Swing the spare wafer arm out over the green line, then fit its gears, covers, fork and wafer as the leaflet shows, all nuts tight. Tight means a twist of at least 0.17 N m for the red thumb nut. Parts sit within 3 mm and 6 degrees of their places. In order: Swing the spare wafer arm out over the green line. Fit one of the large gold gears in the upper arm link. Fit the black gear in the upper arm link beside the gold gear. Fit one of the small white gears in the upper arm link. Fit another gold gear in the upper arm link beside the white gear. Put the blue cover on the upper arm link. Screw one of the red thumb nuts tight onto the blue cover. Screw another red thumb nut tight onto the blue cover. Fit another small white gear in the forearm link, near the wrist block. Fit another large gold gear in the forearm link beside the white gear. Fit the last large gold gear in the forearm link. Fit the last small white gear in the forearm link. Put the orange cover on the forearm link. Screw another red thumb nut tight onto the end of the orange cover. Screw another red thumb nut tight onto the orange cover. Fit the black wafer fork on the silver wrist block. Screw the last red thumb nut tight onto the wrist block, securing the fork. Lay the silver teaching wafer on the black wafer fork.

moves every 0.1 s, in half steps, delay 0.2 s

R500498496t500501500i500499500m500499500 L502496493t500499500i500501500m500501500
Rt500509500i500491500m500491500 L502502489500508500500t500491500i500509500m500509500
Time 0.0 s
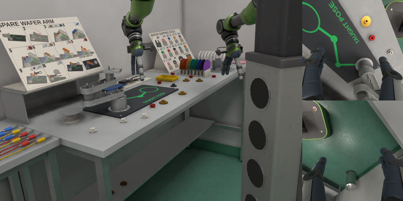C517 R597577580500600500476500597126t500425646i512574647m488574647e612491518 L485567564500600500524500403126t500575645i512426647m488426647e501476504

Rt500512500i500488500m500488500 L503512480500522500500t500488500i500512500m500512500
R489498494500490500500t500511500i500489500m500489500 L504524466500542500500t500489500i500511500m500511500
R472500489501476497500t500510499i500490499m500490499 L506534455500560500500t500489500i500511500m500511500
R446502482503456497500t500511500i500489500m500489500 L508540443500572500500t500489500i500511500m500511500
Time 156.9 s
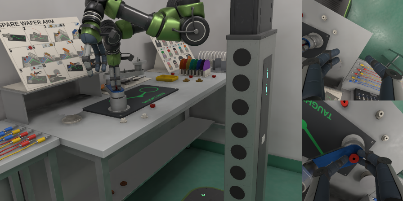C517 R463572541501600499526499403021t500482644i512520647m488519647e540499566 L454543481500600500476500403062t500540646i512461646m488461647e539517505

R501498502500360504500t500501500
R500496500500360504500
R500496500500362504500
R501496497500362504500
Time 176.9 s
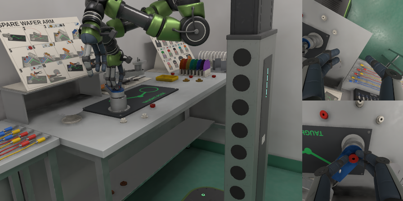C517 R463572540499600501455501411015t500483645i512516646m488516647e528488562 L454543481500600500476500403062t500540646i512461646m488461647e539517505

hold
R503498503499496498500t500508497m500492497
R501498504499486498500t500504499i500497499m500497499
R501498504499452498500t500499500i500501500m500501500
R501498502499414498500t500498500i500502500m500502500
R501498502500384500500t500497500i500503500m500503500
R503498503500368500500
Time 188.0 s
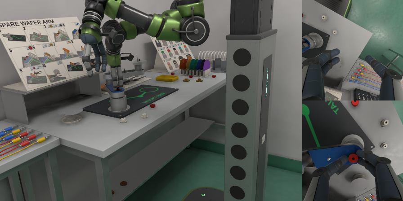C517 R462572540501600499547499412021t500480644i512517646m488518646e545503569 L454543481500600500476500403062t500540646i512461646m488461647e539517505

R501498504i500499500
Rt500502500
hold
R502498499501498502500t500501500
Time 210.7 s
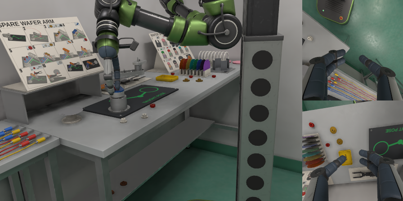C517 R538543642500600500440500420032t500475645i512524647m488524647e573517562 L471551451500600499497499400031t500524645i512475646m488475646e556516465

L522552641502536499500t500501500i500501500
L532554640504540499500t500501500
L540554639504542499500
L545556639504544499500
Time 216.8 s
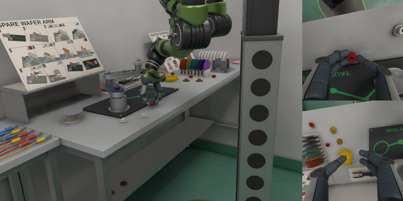C517 R538543642500600500440500420032t500475645i512524647m488524647e573517562 L498591546500600500423500436015t500517644i512484646m488484646e534518476

L386388526500492500500
L371396528500490500500
L364412526500486500500
L366434524500482500500
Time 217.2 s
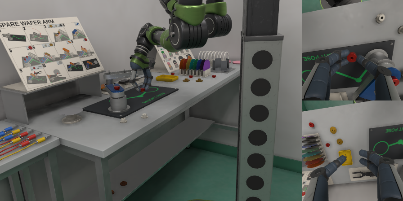C517 R538543642500600500440500420032t500475645i512524647m488524647e573517562 L483574550501600500426501433015t500517644i512484646m488484646e529516483

L382460517498478501500
L408482512499474503500
L438500506499478503500
L467512502501484502500
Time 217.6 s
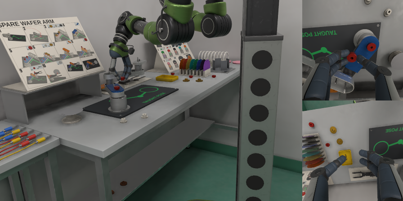C517 R537543643500600500440500420032t500475645i512524647m488524647e573517562 L463564553501600500433501426015t500517644i512484646m488484646e519512494

L485516499
L496514500
hold
hold
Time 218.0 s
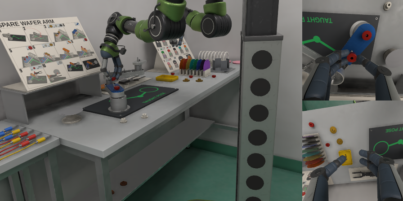C517 R538543643500600500440500420032t500475645i512524647m488524647e573517562 L457566554501600500439500421015t500517644i512484646m488484646e516511497

hold
L501500497
hold
hold
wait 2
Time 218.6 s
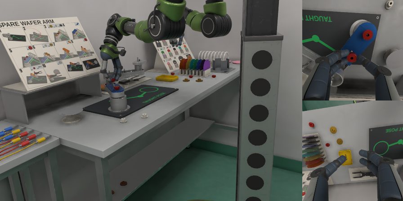C517 R538543643500600500440500420032t500475645i512524647m488524647e573517562 L457567554501600500439500420015t500517644i512484646m488484646e516511497

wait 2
L504500499500494500500
L506502498501486502500
L506504498501484502500
L506508498
L504510499
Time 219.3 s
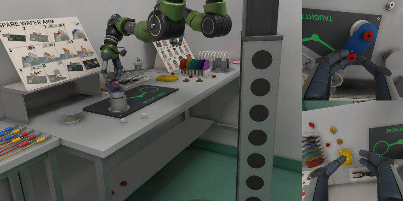C517 R538543643500600500440500420032t500475645i512524647m488524647e573517562 L457567554500600500444500417015t500517644i512484646m488484646e516510497

L502510499
L501510497500502500500
L501510497500508500500
L501510497500516500500
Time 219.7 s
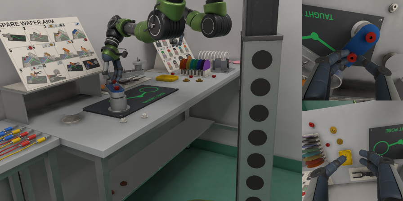C517 R538543643500600500440500420032t500475645i512524647m488524647e573517562 L457569555500600500445500416015t500517644i512484646m488484646e516510498

L501510497500522500500
L501510497501526502500
L501510497501526502500
L501508497500522500500
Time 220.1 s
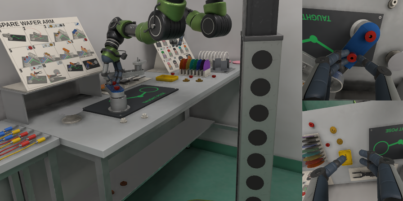C517 R538543643500600500440500420032t500475645i512524647m488524647e573517562 L457571554500600500437500422015t500517644i512484646m488484646e517511496

L501504497500516500500
hold
hold
hold
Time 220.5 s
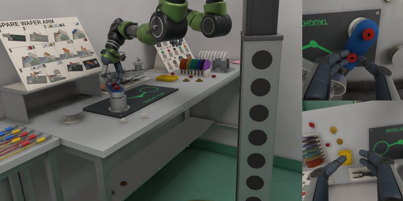C517 R538543642500600500440500420032t500475645i512524647m488524647e573517562 L457572555500600500430500429015t500517644i512484646m488485646e518512495

hold
L501500497500538500500
L501500497500578500500
L501500497500612500500
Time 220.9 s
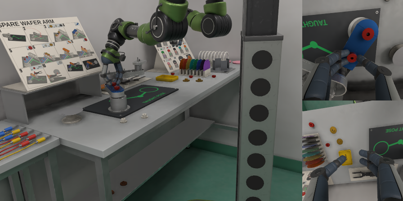C517 R538543643500600500440500420032t500475645i512524647m488524647e573517562 L457572555500600500427500432015t500517644i512484646m488485646e518512494

L501500497501624502500
L500500496501630502500
L500500496501630504500
L501498497501632504500
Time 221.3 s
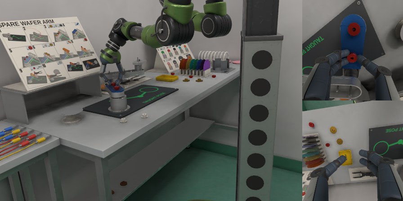C517 R538543642500600500440500420032t500475645i512524647m488524647e573517562 L457572555501600500401501488015t500517644i512484646m488485646e523515486

L501498497501624504500
L499498496501592504500
L499498496
hold
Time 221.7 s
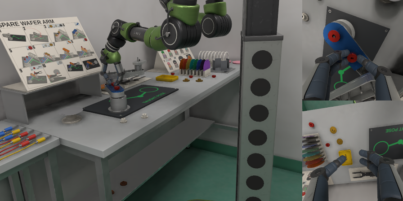C517 R538543643500600499440500420032t500475645i512524647m488524647e573517562 L457572555500600499414501551015t500517644i512484646m488485646e527517479

L499498496503508501500
hold
hold
hold
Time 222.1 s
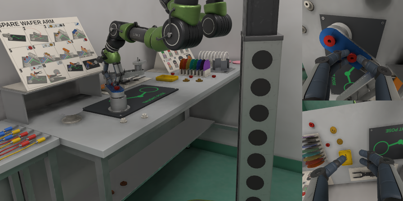C517 R538543643500600499440500420032t500475645i512524647m488524647e573517562 L457572555500600500420499560015t500517644i512484646m488485646e527517478

L499500498500496500500t500494498i500506498m500506498
L499500498500486500500t500498499i500502499m500502499
L499500498499454498500t500501500i500499500m500499500
L499500496499418498500t500502500i500498500m500498500
L499500496500390500500m500499500
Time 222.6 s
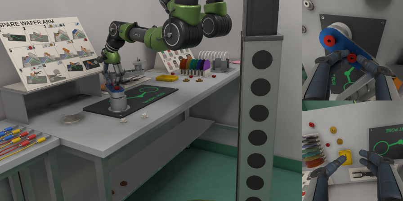C517 R538543643500600500440500420032t500475645i512524647m488524647e573517562 L457572555500600501417499556017t500518644i512484646m488484646e527517478

L499498496501376502500
L499496498499372503500
L499496498499370503500t500499500
L499496498499368503500m500502500
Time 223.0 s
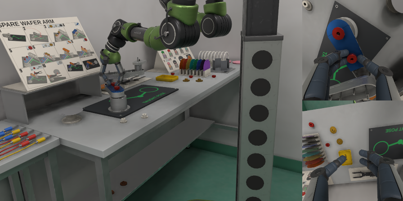C517 R537543642500600500440500420032t500475645i512524647m488524647e573517562 L457572554501600500400501503020t500520645i512482646m488482646e524516484

L501498497498368501500m500502499
L501498497500370500500
L501498497500376500500m500502499
L501496497498410501500
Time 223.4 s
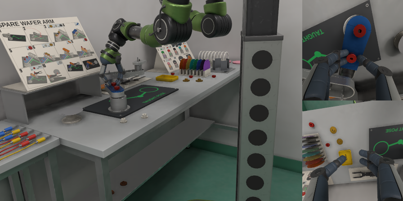C517 R538543643500600500440500420032t500475645i512524647m488524647e573517562 L457572554500600501423501437020t500519645i512482646m488482646e518512494

L501496497497448499500i500501500
hold
L501498497499492498500
hold
